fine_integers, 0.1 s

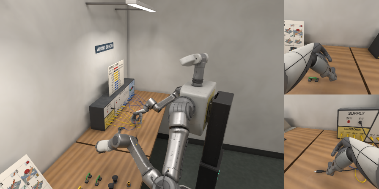R 537 -64 110, -18 55 -81, 96 27 -2, 12, tips 16 31 122, 18 71 124, 7 47 80, -11 43 71. L 482 397 184, 34 -49 -80, -82 -57 0, 12, tips 17 -31 122, 18 -71 123, 7 -46 80, -11 -43 71. Base. Camera -181 1084 932, 47 -80 -37, -86 -51 2
53722,-6429,11028,-15714,-20603,-4760,1192,1641,3079,12236,1822,7085,12372,694,4696,8031,-1081,4297,7103,48237,39676,18400,24236,-12609,8065,1153,1651,-3105,12168,1778,-7115,12313,677,-4641,7999,-1111,-4347,7108,0,0,0

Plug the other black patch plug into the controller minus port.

51862,-5217,7248,-13094,-21939,-4198,1193,1664,3136,12237,1819,7073,12367,617,4698,8006,-1084,4365,7051,48230,39686,18381,24234,-12609,8065,1113,1665,-3102,12169,1783,-7062,12299,673,-4656,8025,-1111,-4332,7045,1,-2,-3
